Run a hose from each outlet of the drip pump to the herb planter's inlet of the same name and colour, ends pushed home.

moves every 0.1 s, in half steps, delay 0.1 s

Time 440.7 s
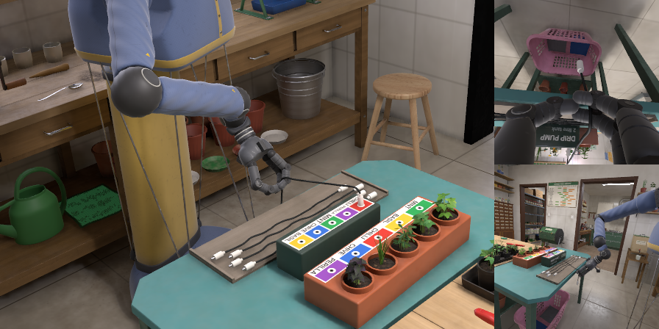C529 R503777706547575453570500571000t500492658i515503659m485503660e421664643

hold
hold
hold
hold
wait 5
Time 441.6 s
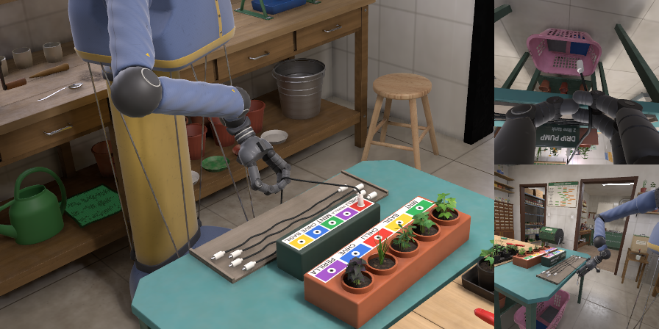C529 R503777706547575453570500571000t500492658i515503659m485503660e421664643

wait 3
R506494517500500500500t500503498i500498498m500498498
R510496522503500501500t500495500i500507500m500507500
R503498516503500503500t500485501i500517501m500516500e444558516
R501492504503500503500t500481502i500516500m500520500e445548519
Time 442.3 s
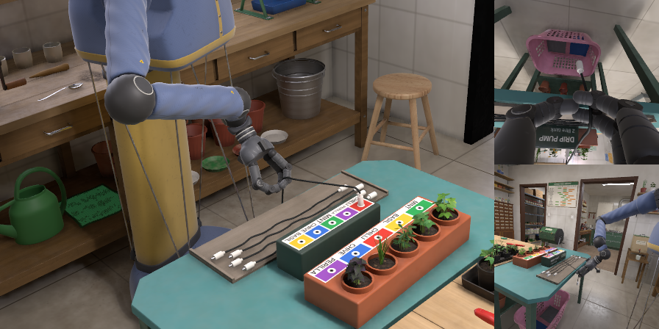C529 R504777708546576455571499571000t500490657i515506659m485506660e411674646

R500490500503502503500i500520501m500520500e449546518
R507490508503500503500i500515500m500515499e465548521
R508492512t500498499i500512500m500511499e475550526
R505492509501500502500t500500499i500507500e474552528
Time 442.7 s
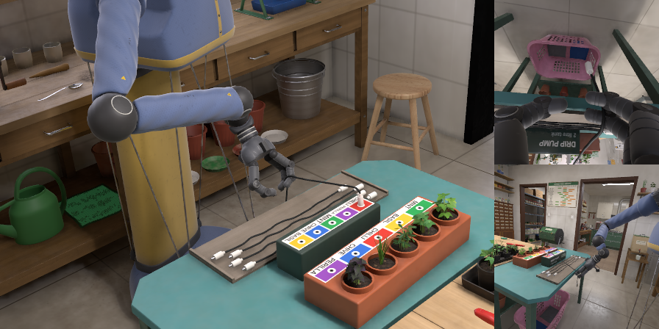C529 R505777707544579457571499570032t500473659i515527660m485527660e402687651

R499492503501502504500m500504500e468556528
R498494501504502505500i500501500m500501500e479552531
R500498500505502509500i500499501m500499501e501546527
R504500501508502510500i500497501m500497501e530510506
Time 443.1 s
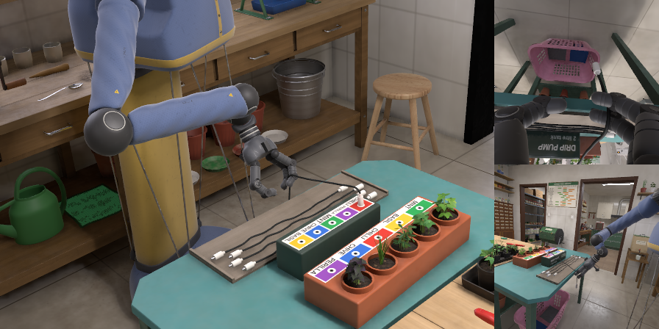C529 R504778707541582459572499569036t500473658i515532660m485532660e399698658

R507500502510504511500i500496501m500496501e552466479
R506502498514506514500i500495500m500496500e558440467
R506502498515506518500i500496500m500497500e551442469
R506504498517506517500i500496500m500497500e537446474
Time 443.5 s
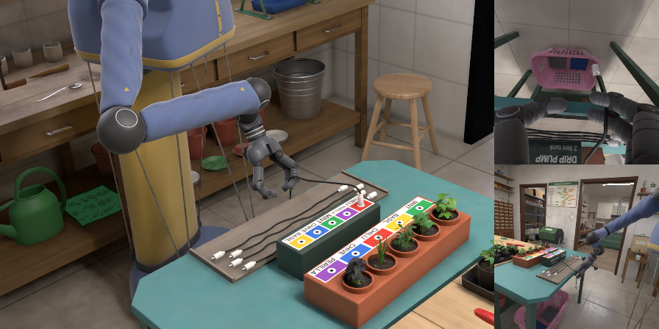C529 R505779706530590467575500567032t500473658i515527660m485527661e411689653

R508504504517506517500m500498499e534454477
R515504512512502511500i500499499m500498499e538464489
R523506524e549472495
R525508529e555478500
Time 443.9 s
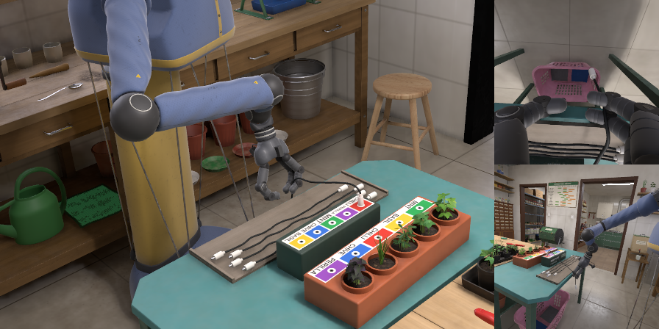C529 R509781708522594474576500565029t500473658i515525660m485525660e421681650

R522512532e552484503
R506522536e542488504
R488534538500500500500e533490503
R468550530i500500501m500501501e507500502
